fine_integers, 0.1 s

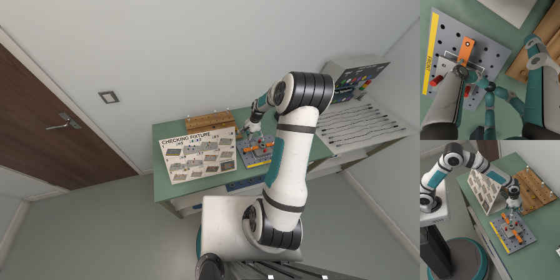R 593 -73 116, 0 1 -100, 98 -21 0, 17, tips 0 -16 132, 93 -30 143, 10 13 132, -10 13 133, -98 -32 141. Base. Camera 17 186 861, 59 0 -81, 0 -100 0
59348,-7299,11571,-24378,-19736,-83,1723,0,-1649,13224,9298,-3022,14310,1013,1330,13235,-984,1342,13300,-9804,-3200,14120,0,0,0

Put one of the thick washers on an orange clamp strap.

54593,-8573,11614,-24928,-18950,31,234,0,-1341,13019,9306,-3036,14301,794,1147,13022,-731,1038,13075,-10197,-3335,13814,-3,4,0
